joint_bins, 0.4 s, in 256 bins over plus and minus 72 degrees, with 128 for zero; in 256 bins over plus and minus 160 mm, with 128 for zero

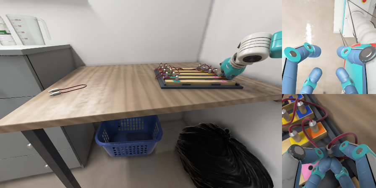R joints 35 77 -47 101 23 -64 -128, 548 -562 51, 63 -50 -60, -75 -17 -64, 4, tips 0 -10 120, 15 0 121, 0 7 117, -3 0 116. L joints 150 92 -112 134 -39 93 18, 231 281 309, -17 0 -99, 70 -71 -12, 34, tips 0 24 123, 24 0 123, 0 -24 123, -24 0 123. Torso joints 367. Base. Head -14 29. Camera 165 -22 204, 85 -22 -48, -25 -97 0

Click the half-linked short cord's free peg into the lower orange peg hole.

129 130 129 130 130 127 127 0 128 133 121 123 127 116 128 122 118 133 128 117 128 129 128 128 128 128 128 70 128 128 128 128 128 128 128 128 128 128 128 128 128 128 128 128 128 128
